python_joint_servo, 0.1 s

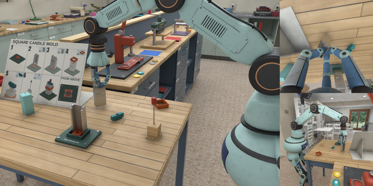R joints 8 45 64 1 64 -152, 618 -88 113, 0 0 -100, -80 60 1, 0, tips 0 -9 146, 5 4 145, -5 4 146. Torso joints 288. Base. Camera 75 789 507, 35 -85 -39, -93 -38 0
arm.servo_j([0.141, 0.793, 1.110, 0.022, 1.121, -2.654])
arm.gripper.move(0.000)
arm.move_thumb(0.000, -0.009, 0.146)
arm.move_index(0.005, 0.004, 0.145)
arm.move_middle(-0.005, 0.004, 0.146)
torso.move(0.288)
base.move(0.000, 0.000, 0.000)

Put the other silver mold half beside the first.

arm.servo_j([0.141, 0.780, 1.097, 0.022, 1.147, -2.653])
arm.gripper.move(0.034)
arm.move_thumb(0.000, 0.018, 0.128)
arm.move_index(-0.024, -0.015, 0.117)
arm.move_middle(0.025, -0.015, 0.116)
